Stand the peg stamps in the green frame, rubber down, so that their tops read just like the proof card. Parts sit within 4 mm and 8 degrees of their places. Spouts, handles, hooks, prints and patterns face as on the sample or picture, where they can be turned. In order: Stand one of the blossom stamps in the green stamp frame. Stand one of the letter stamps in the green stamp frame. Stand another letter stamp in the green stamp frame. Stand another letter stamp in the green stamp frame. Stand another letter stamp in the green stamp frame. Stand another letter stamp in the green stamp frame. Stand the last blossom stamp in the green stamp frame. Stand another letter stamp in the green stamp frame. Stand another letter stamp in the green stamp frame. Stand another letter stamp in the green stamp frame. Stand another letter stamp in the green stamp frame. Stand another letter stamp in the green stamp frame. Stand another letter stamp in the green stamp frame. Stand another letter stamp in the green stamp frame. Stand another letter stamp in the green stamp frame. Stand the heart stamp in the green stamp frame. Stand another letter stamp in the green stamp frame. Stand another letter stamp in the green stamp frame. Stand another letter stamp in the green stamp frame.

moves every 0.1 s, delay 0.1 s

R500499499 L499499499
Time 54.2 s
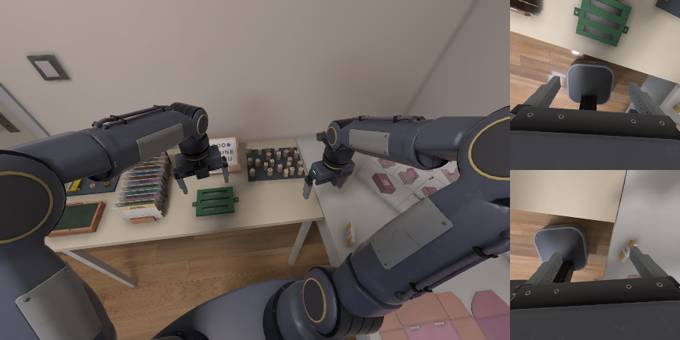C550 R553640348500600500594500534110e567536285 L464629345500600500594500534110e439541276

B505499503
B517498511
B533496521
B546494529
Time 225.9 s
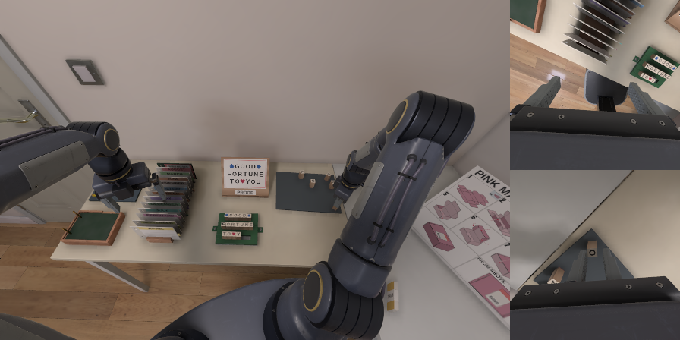C550 R582681362499600500436499423025e570556321 L421629329500600500594500534110e421537258

hold
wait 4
R499499499
hold
R499499499
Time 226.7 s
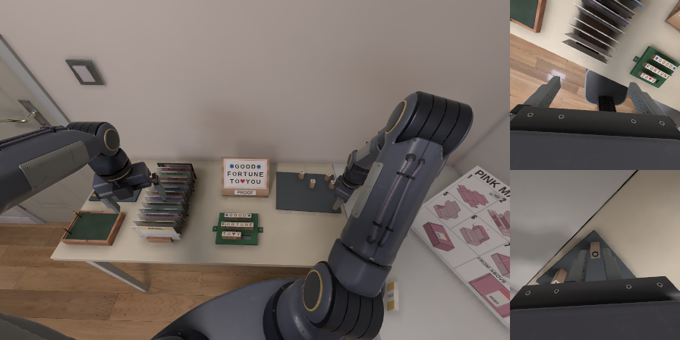C550 R582681362500600500436500424025e570556322 L421629329500600500594500534110e421537258

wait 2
R500503499500499500500
R500507499
R499512499e506508506
R499513499e506510507
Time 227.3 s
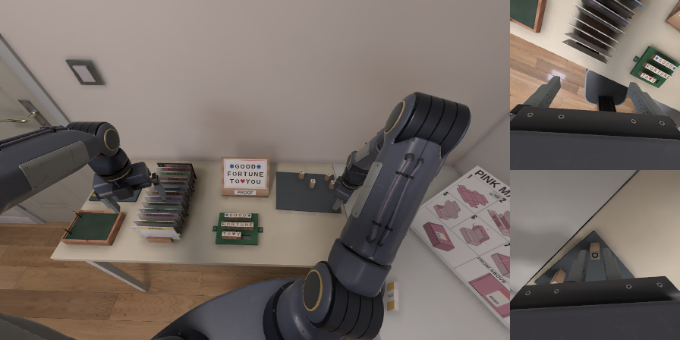C550 R582683362500600500436500423025e571558323 L421629329500600500594500534110e421537258

R500511499e503508507
R500508500e501506505
Re501504503
hold
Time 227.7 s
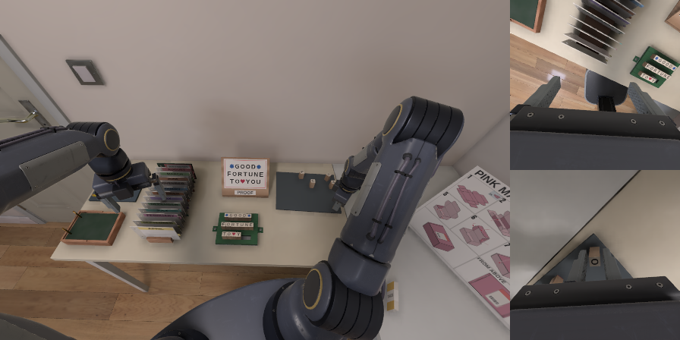C550 R582688362500600500436500423025e572561325 L421629329500600500594500534110e421537258

hold
hold
R499499499500499500475
hold
hold
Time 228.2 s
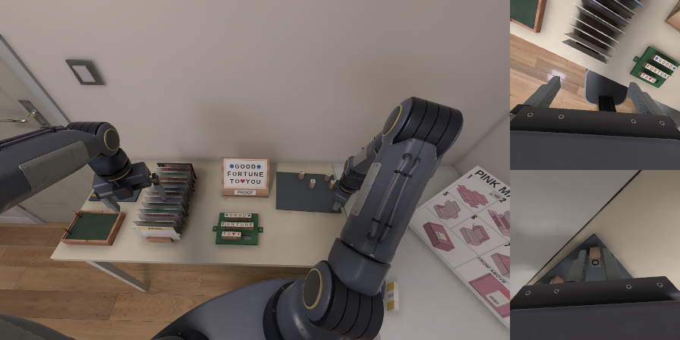C550 R582688362500600500437500423025e572560325 L421629329500600500594500534110e421537258

hold
R500498499
R500493499
R500486499
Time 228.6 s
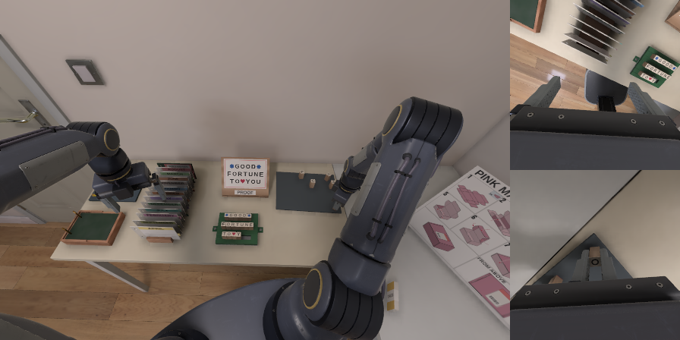C550 R582687362500600499437500422016e572560325 L421629329500600500594500534110e421537258

R500477499
R498471498
R491469495500499500500
R480472492500496500500
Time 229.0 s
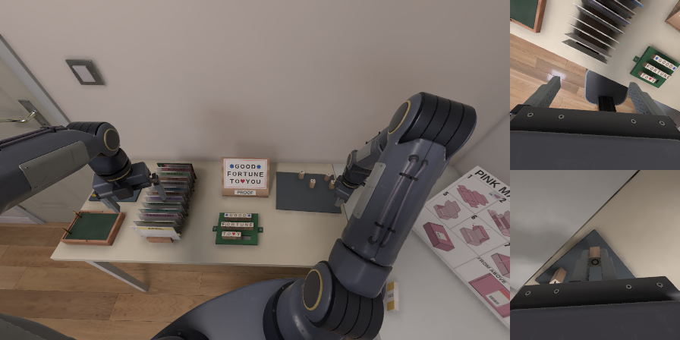C550 R582677362500600500437500422016e570553318 L421629329500600500594500534110e421537258

R464482487500493500500
R450491482500490500500
R441497479500488500500
R438499478500487501500
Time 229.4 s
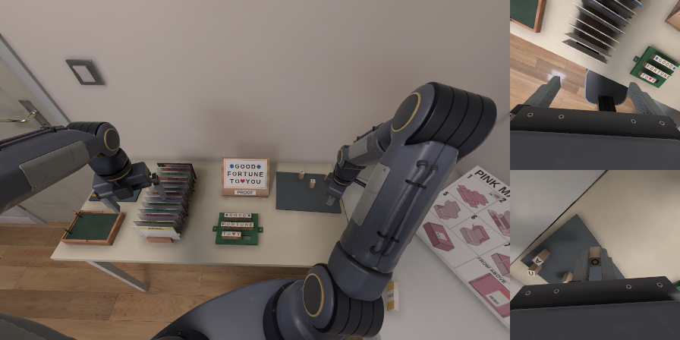C550 R565671356501600500447500415016e562546313 L421629329500600500594500534110e421537258

R437500478500487501500
R436499477500486500500
R435499477500486500500e473496502
R437499478500487501500
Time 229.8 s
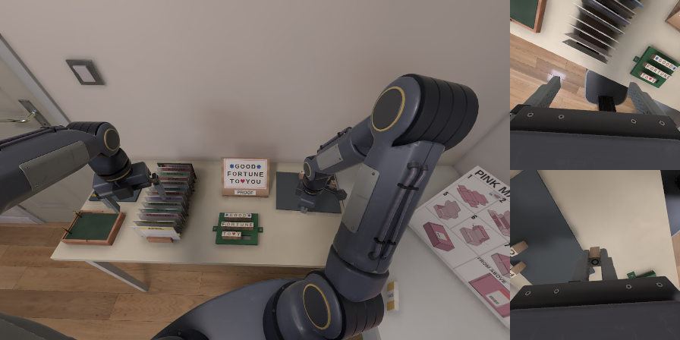C550 R538671347501600500465500406016e551543312 L421629329500600500594500534110e421537258

R438500478500487501500
R438500478500487500500
R436502477499487500500
R441505479499488501500
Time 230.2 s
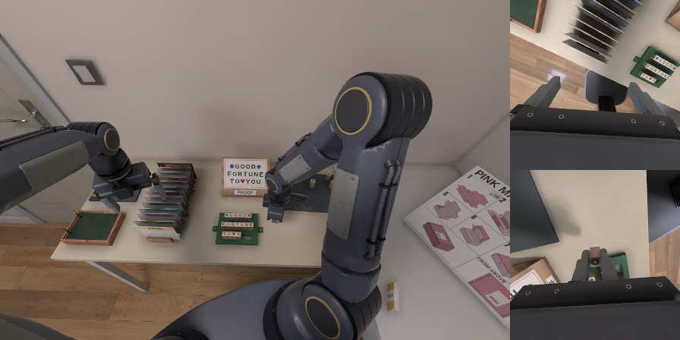C550 R511671338501600500483500401016e535543313 L421629329500600500594500534110e421537258

R451512482500490501500e462510508
R463518487500492501500e462513508
R479522492e466514507
R492522497
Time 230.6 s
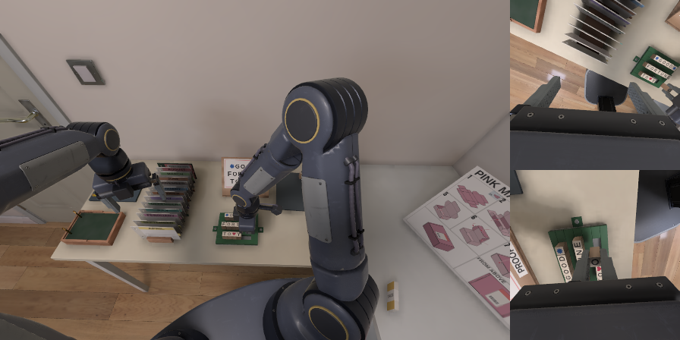C550 R492677331500600499497500400016e519548316 L422629329500600500594500534110e421537258

R499518499
R501512500501500500500
hold
R501501499
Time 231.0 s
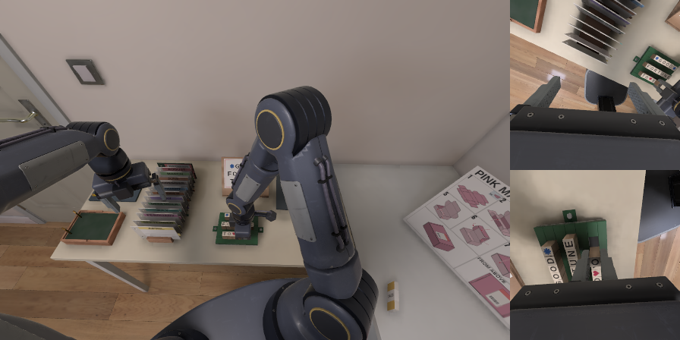C550 R491684331500600500497500400016e513551318 L422629329500600500594500534110e421537258

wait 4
R501500500
hold
hold
hold
R500500499
R499502499
